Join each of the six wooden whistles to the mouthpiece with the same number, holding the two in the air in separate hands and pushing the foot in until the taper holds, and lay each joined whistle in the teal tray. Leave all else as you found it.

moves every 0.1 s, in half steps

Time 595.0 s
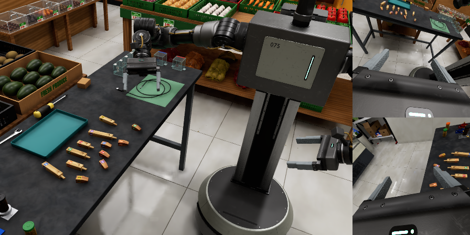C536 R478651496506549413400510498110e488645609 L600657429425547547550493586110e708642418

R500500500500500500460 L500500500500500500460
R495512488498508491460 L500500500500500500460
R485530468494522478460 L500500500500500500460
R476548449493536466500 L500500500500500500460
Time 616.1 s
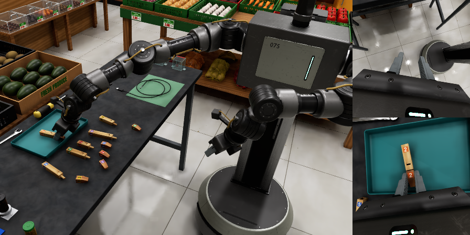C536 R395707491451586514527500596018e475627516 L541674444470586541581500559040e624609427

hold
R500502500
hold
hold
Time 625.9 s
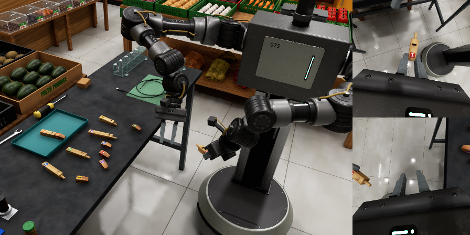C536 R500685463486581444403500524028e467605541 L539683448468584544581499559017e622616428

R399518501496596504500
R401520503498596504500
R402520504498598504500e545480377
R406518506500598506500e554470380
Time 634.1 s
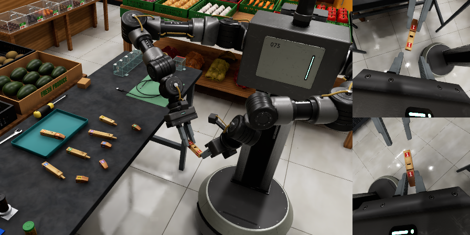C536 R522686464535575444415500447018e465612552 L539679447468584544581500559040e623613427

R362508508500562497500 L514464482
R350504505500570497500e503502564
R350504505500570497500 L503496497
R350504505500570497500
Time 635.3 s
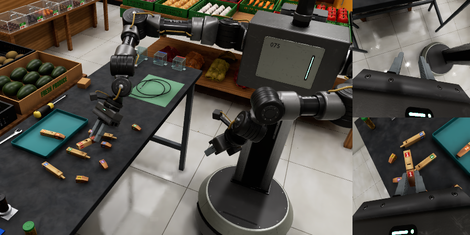C536 R436690469456575450431508572018e465613560 L541674445468584544581500559040e625610426

R355504514499572499500e500496406
R356504516499572499500
R372504515497566500500
R396508512499554501500
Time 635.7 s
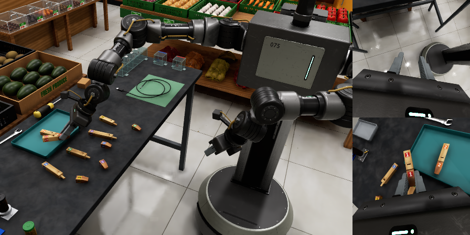C536 R403691473438576479479510597018e466614541 L541674445468584544581500559040e625610426

R412510509500544500500
R430520506500536500500
R457544503499524501500
R480562499500512503500
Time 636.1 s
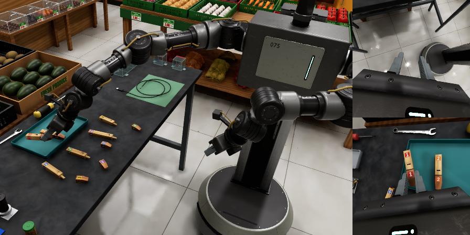C536 R388696475435576495505511599018e472622521 L541674445468584544581500559040e625610426

R493564498
R500550497500500500500
R503526497
hold
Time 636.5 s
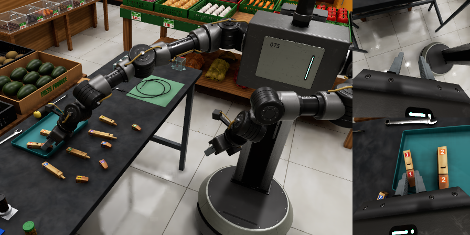C536 R387706475435576496507511599018e476631515 L541674445468584544581500559040e625610426

hold
hold
hold
hold
R501500499500500500510
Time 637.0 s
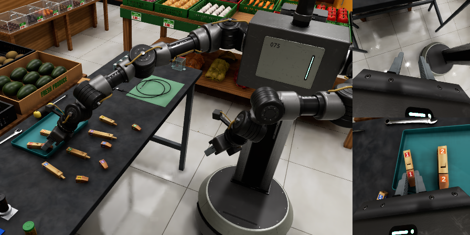C536 R387706475435576496506511599018e476631515 L541674445468584544581500559040e624610426

hold
hold
R500500500
R500488500
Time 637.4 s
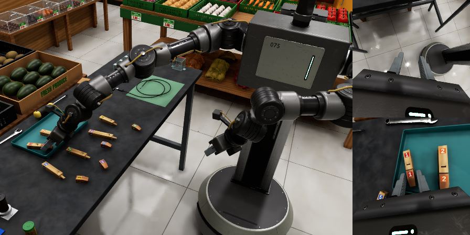C536 R387706474435576496506511599028e476631515 L541674445468584544581500559040e625610426

R500462500
R513442512500504497500
R543438534500510494500
R575452557500516492500
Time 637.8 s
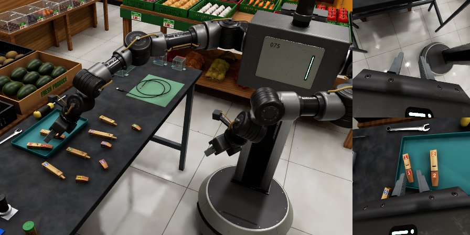C536 R393696478436577499511510599028e471621523 L541674445468584544581500559040e624610426

R595476573501520486500
R603496580502522485500
R607504581502524485500
R609506580502526485500e491482556 Le501500501
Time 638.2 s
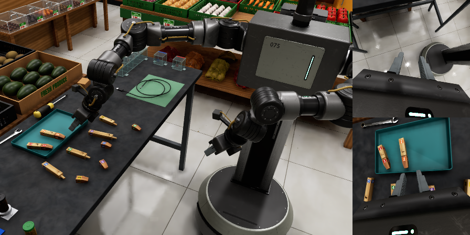C536 R414694494444583508527508596028e466616542 L541674445468584544581500559040e625610426

R609506583501526483500e495468545
R610506584502526482500e498460537
R611506583504526483500e500458530
R600506577504524483500e501464528
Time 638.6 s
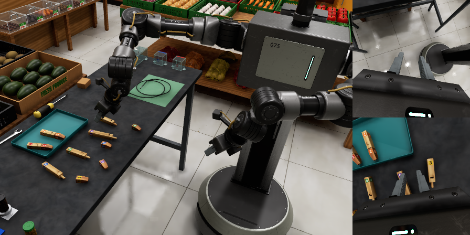C536 R435695511456588518543504590028e466609551 L541674445468584544581500559040e625610426

R581504561504520486500e502472523
R556504544502514490500e501486516
R530502522e500490506 Le500504503
hold
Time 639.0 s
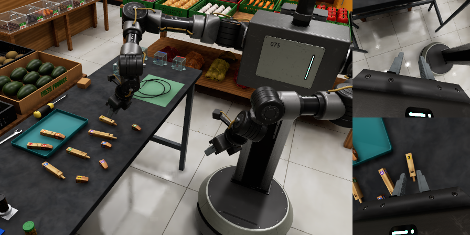C536 R445696519462590522550501586028e466605555 L541674445468584544581500559040e624610426

hold
hold
R494522505
R488546508 L501500501
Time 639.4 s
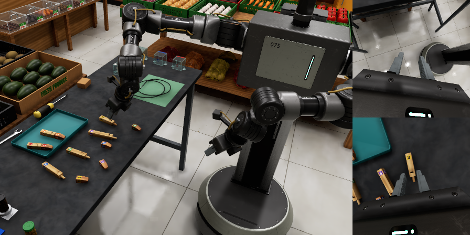C536 R444699519462590522550500586028e466605554 L541674445468584544581500559040e624611426

R484558509
R485554508500500500500
R491534505
R499512501
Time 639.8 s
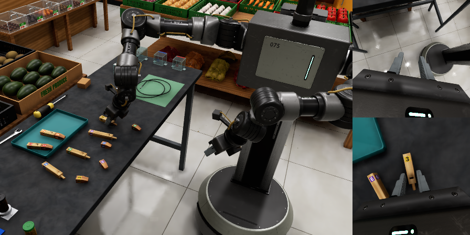C536 R442708520462590522551500586028e465610553 L541675445468584544581500559040e624611426

hold
hold
hold
R500500500500500500472
hold
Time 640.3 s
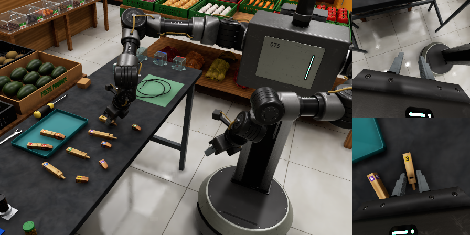C536 R442708520462590522551500586028e465610553 L541675445468584544581500559040e624611426

hold
hold
hold
hold
R500484500
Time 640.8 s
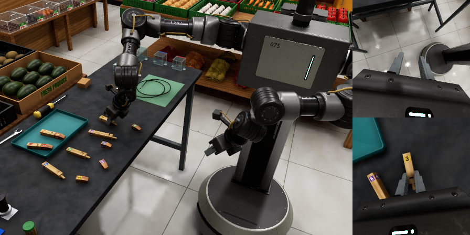C536 R442708520462590522551500586017e465610553 L541674445468584544581500559040e624611426

R500456500 L500500500500498500500
R513436488500486500500 L499500501500496500500
R536428468500460500500 L498502504500494500500
R558442448500434500500e503472516 L498502504500492500500
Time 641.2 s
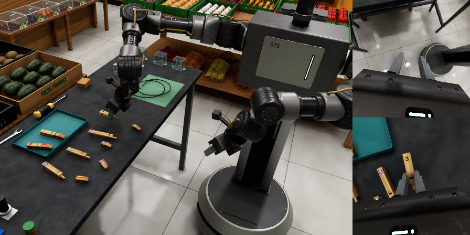C536 R443699518461590519544500590017e466606557 L540675445467584544580500560040e625611426

R572466436501416501500 L497502503501492501500
R581484428501404501500 L497502503501492501500
R583490428501402499500 L494504502501490501500
R586492428500400497500 L493506507501488501500
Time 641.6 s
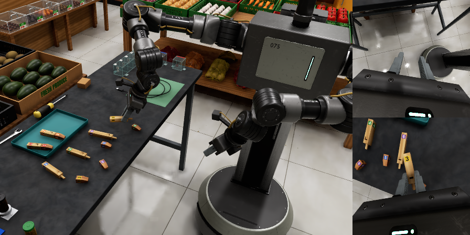C536 R458692505456590494486499599017e466604558 L540675446464583542576500565040e626614425

R589492429499400499500 L491508508501488501500
R593490427499402499500 L491508508501488501500
R595488426499402499500 L491512508501488501500
R596490428499402499500 L491514508501490501500
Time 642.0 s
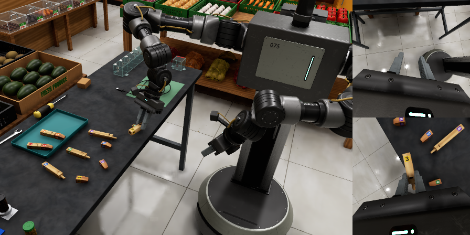C536 R479690490473590466421499561017e466606560 L538677447460583539570500572040e627617424

R596490430499400499500 L491514508501494501500
R596490433499400499500 L492512509501496501500
R596490436499400499500 L494514508
R596490436500400497500e500490443 L494512505
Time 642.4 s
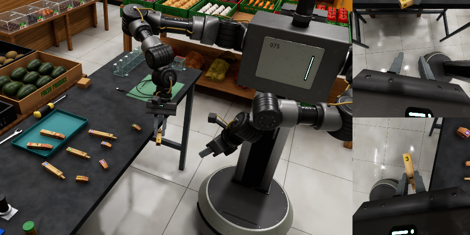C536 R498688476501590457400499496017e466607555 L536680449458582539567500574040e627620424

R594490437500402497500e504484424 L494510502
R593488439499408499500e509482411 L496508504
R593486439499418499500e516482400 L497508505
R583482442499438499500e523480399 L498506504
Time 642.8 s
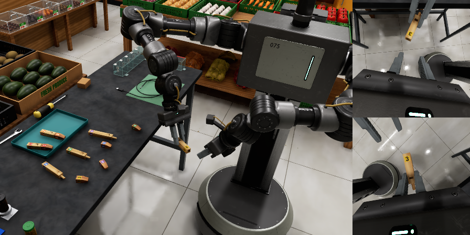C536 R517686464528590466423500436017e468603538 L535682450458582539567500574040e626621425

R567480449501468499500 L499506501
R544484466501490499500 L499504501
R519492486500498500500
R503496497
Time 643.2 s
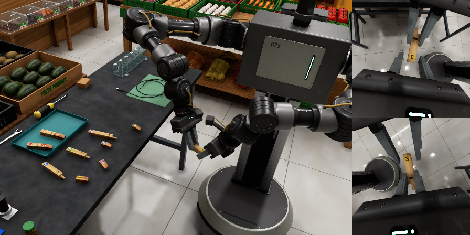C536 R527683457532590471433500426017e471600525 L535683450458582539567500574040e625621426

hold
hold
hold
hold
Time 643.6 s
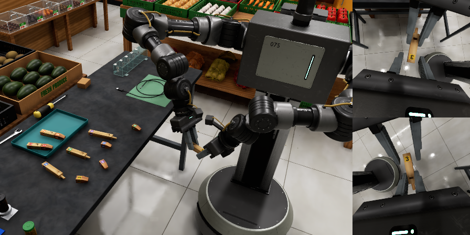C536 R527683457533590471433500426017e471600526 L534683450458582539567500574040e625621425

hold
L501500499
hold
hold
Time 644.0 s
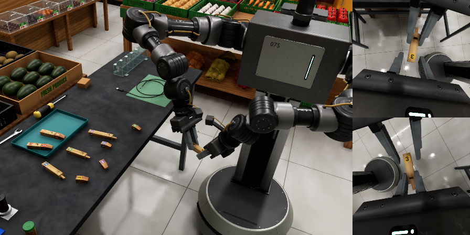C536 R527683457532590471433500426017e471600526 L535683450458582539567500574040e626621425

hold
hold
L501500501500500500460
hold
hold
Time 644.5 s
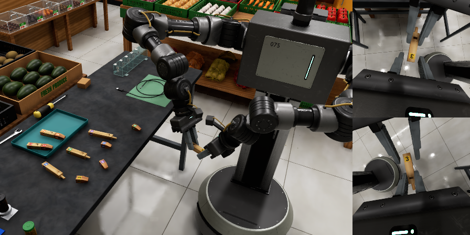C536 R527683457532590471433500426017e471600526 L535683450458582539567500574038e626621425

L500498500
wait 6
L500500503
hold
hold
hold
R501500499500500500511
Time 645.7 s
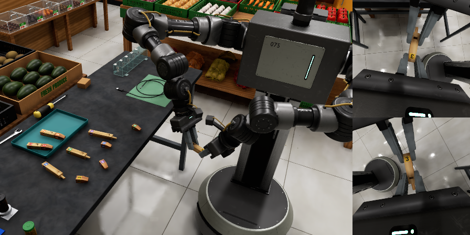C536 R527683457533590471433500425017e471600526 L535683450458582539567500574017e626621425

hold
hold
hold
hold
hold
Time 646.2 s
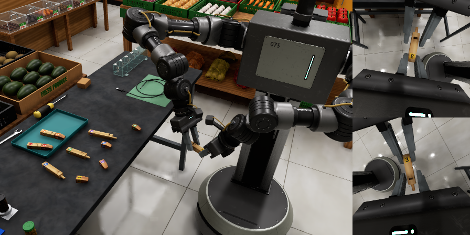C536 R527683457533590471433500425028e471600526 L535683450458582539567500574017e626621425

R490496509
R470490527
R440490535497512500500 L500498500
R411494529496534498500
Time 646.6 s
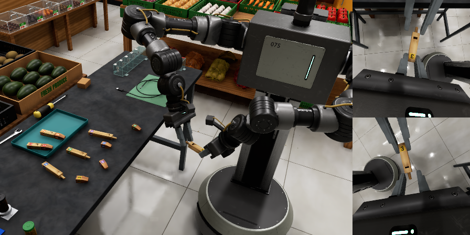C536 R519681462531590468429499429028e469601533 L535683450458582539567500574017e626621425

R392502505493560498500
R387512475490580498500
R388520455487592498500e496520522
R390522451487596498500e500512494
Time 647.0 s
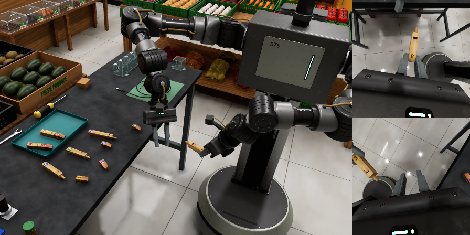C536 R499683458513587452405498470028e466605545 L534683451458582539567500574017e626621425

R388520452487598501500
R387520454489598502500
R384522456488598505500
R386522459490596506500
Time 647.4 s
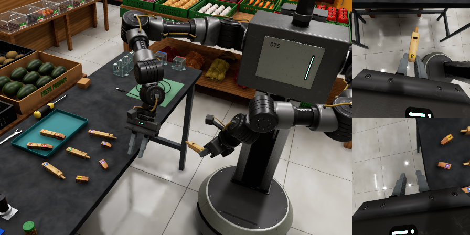C536 R473688448473582450410498544028e467607537 L535683450458582539567500574017e626621425

R389522462490596509500
R389520462491598511500e543510374
R397520466492592512500e553516364
R405518469494586511500e563526369
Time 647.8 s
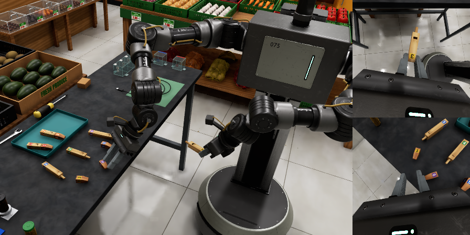C536 R450693440442577474456498590028e475610515 L535683450458582539567500574017e626621425

R416516475495580510500e574534375
R428512479495570510500e579538384
R444510483497556508500
R471506488497532505500
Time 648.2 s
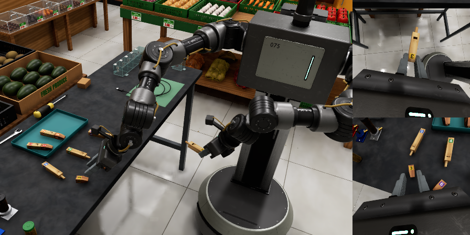C536 R436695436432574500499500600028e490617492 L535683450458582539567500574017e626622425

R493502495
hold
hold
hold
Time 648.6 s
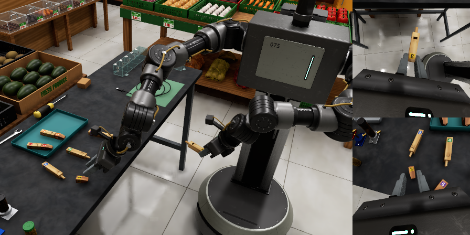C536 R436696436432573501501500600028e492619490 L535683451458582539567500574017e626622425

hold
hold
R501500499
R501500499
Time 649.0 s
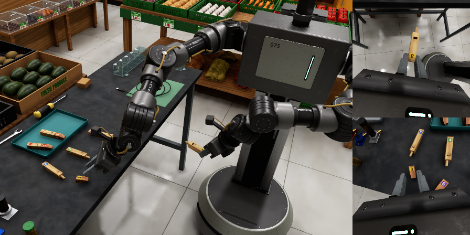C536 R436696436432573501501500600028e493619490 L535683450458582539567500574017e626622425

hold
hold
R493512501
R484528501
R477540502
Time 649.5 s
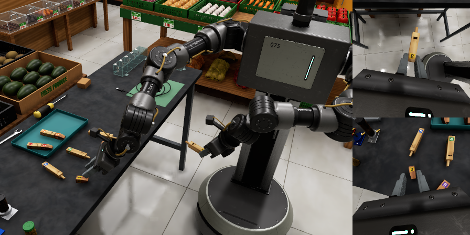C536 R435698436432573501501500600028e493621489 L535683450458582539567500574017e626622425

R476542500
R477540502
R480532502
R487518501
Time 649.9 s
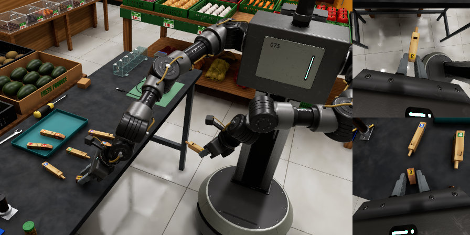C536 R430706436432573501501500600028e497629487 L535683450458582539567500574017e626622425

hold
R500500500
R500500500500502500500
R500498500
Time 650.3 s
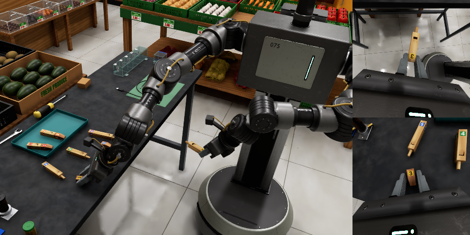C536 R429707436432573501502500600028e498630487 L535683450458582539567500574017e626622425

hold
hold
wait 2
R500500503
hold
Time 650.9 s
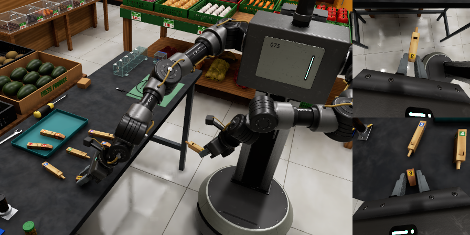C536 R429707436432573501502500600028e498630486 L535683450458582539567500574017e626622425

hold
hold
R500498500500500500472
hold
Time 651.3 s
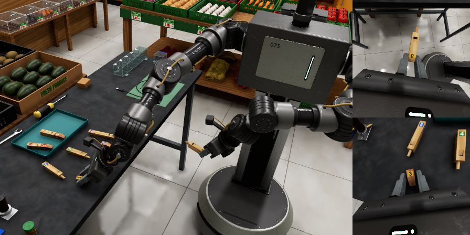C536 R429707437432573501502500600021e497630487 L535683450458582539567500574017e626622425

R500500500
hold
hold
hold
R500484500
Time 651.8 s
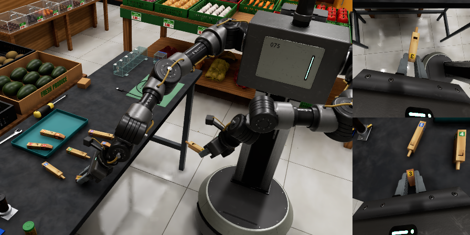C536 R429707437432573501502500600018e498630487 L535683450458582539567500574017e626622425

R500456500
R508440503500492500500
R525448510500478500500
R535458515500468500500e427452584
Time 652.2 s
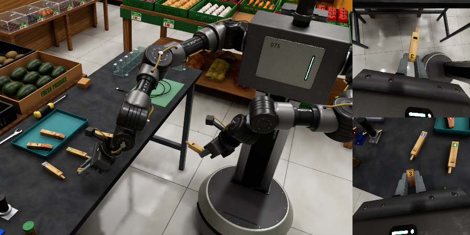C536 R432697437432573495492500600018e490620493 L535683450458582539567500574017e626622425

R540462515500464500500e434468588
R550468517500454500500e435474598
R567478521500438500500
R583484527501424499500
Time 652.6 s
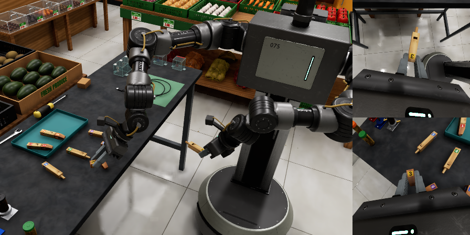C536 R444691441438573471457500590018e476614513 L535683450458582539567500574017e626622425

R599486535501414499500
R611486540500404497500
R621486542499398499500
R622484544499398499500 L501500499
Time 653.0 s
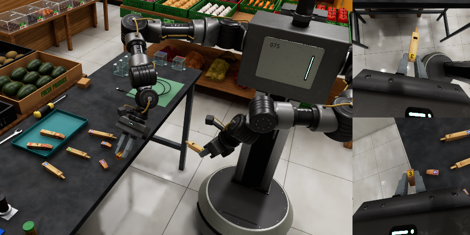C536 R466688450468573440411499546018e466612542 L535683450458582539567500574017e626622425

R625484547499398499500e493502619
R626482548499398499500
R626482551499398499500
R623484554500396497500
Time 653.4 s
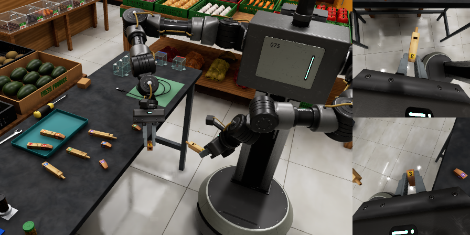C536 R491685460515573434403499478018e465613562 L535683450458582539567500574017e626622425

R623484557500396497500
R619486552501404499500
R601490526500432500500
R578494497501460499500e497486446 L501500499
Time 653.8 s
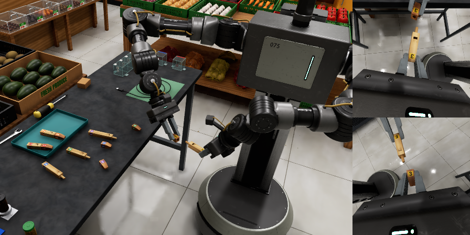C536 R513682468548573452430499429018e465612561 L535683450458582539567500574017e626622425

R545498490501482499500
R516500494
hold
hold
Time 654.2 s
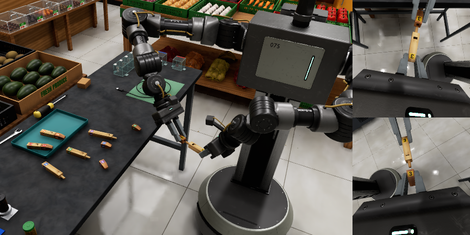C536 R516682467551573455433500426018e465610556 L535683450458582539567500574017e626622425

hold
R502498496 L499500501
R505498493499500499500 L496500504
R508498491 L492500509
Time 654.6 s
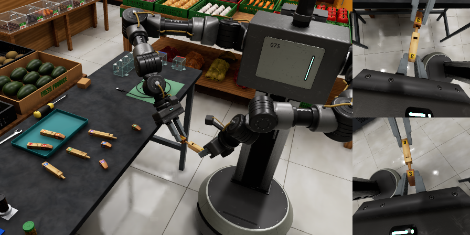C536 R517682466551573454433500426018e465610555 L534683451458582539567500574017e625622426

R510500491 L491500511
R513500488499500499500 L487500512
R516498485 L485500513501500501500
R515498487497500497500 L486500515503500503500
